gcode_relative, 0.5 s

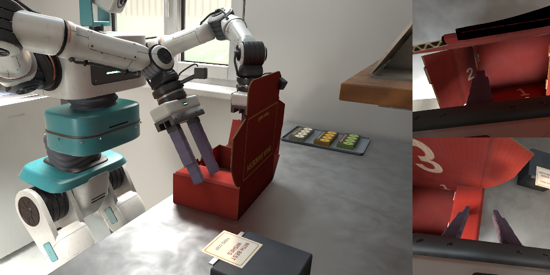R 530 -164 94, 51 -1 -86, 3 -100 4, 60. L 524 71 71, 1 0 -100, 4 -100 0, 0. Base. Camera 878 -794 404, -46 83 -30, 87 49 3

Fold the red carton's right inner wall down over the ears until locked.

T1 G91 G1 X0.6 Y-2.9 Z-49.4 A-1.4 B0.1 C-0.2 S37.8
